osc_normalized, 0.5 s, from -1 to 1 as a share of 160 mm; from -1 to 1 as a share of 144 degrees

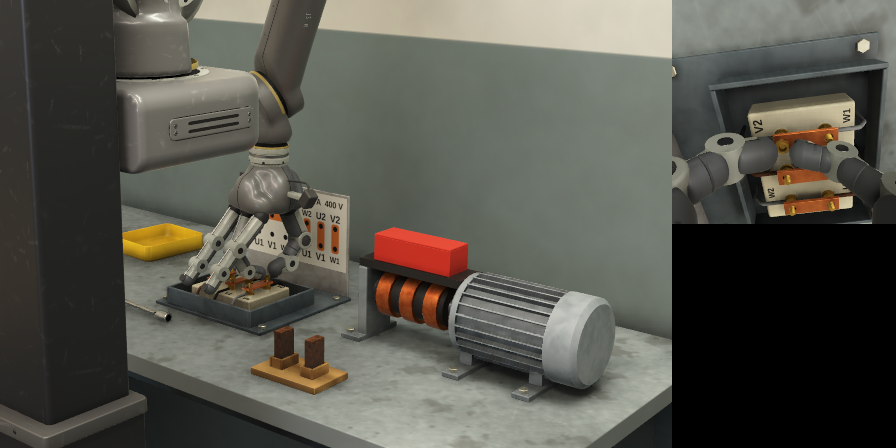R 481 214 55, -3 1 -100, -99 17 3, 8, tips 0 -17 158, 30 125 157, 0 14 160, -30 123 159. Base. Camera -714 -910 573, 74 62 -26, 64 -77 1

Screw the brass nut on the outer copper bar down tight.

[0.001, 0.003, 0.000, 0.000, 0.000, -0.125, 1.00, 0.000, 0.021, -0.014, 0.000, -0.028, 0.025, 0.000, -0.044, -0.020, 0.000, -0.022, 0.018, 0.000, 0.000, 0.000]
